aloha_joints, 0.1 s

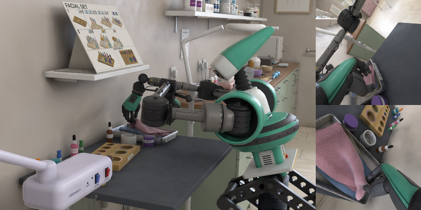R joints 108 34 -77 59 -92 80 120, 708 -233 853, 19 -40 -90, 21 91 -36, 3, tips 15 35 125, 21 52 126, 4 53 126, -12 47 122, -27 49 109. L joints 112 28 -82 111 90 -55 -16, 467 -107 901, 30 -9 -95, 11 99 -6, 30, tips 15 -24 125, 21 -70 126, 4 -69 126, -13 -70 122, -28 -72 109. Torso joints 112. Base. Camera -192 1761 1343, 35 -92 -18, -93 -36 2
[1.962, 0.489, -1.425, 1.936, 1.576, -0.960, -0.282, 0.32, 0.015, -0.024, 0.125, 0.021, -0.070, 0.126, 0.004, -0.069, 0.126, -0.013, -0.070, 0.122, -0.028, -0.072, 0.109, 1.877, 0.588, -1.345, 1.031, -1.602, 1.401, 2.088, 0.03, 0.015, 0.035, 0.125, 0.021, 0.052, 0.126, 0.004, 0.053, 0.126, -0.012, 0.047, 0.122, -0.027, 0.049, 0.109, 0.112, 0.000, 0.000, 0.000]

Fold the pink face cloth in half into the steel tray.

[1.962, 0.489, -1.425, 1.936, 1.576, -0.960, -0.282, 0.32, 0.015, -0.023, 0.124, 0.021, -0.070, 0.126, 0.004, -0.069, 0.126, -0.013, -0.069, 0.122, -0.028, -0.071, 0.109, 1.862, 0.595, -1.345, 1.049, -1.608, 1.374, 2.088, 0.00, 0.019, 0.071, 0.108, 0.019, 0.031, 0.116, 0.004, 0.042, 0.121, -0.012, 0.047, 0.122, -0.028, 0.049, 0.109, 0.112, 0.000, 0.000, 0.000]
